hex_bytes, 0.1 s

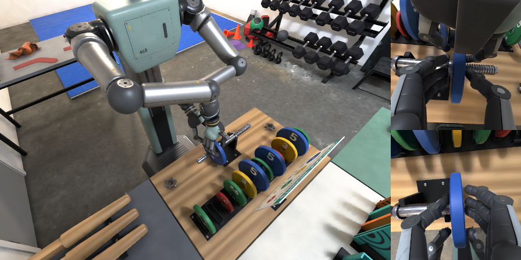R 66 729 488, 17 97 -20, -79 1 -61, 30, tips 0 -24 145, 23 23 146, 0 23 147, -23 23 146. L 29 728 539, 51 54 -66, -79 0 -61, 30, tips 0 25 145, 23 -23 147, 0 -23 147, -23 -22 146. Base. Camera 866, -4 77 64, 100 5 0

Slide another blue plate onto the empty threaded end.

8037FE7E1800800800C2980080080080080080080080080080080080080F8017DF800800800C32800800800800800800800800800800800800800800800
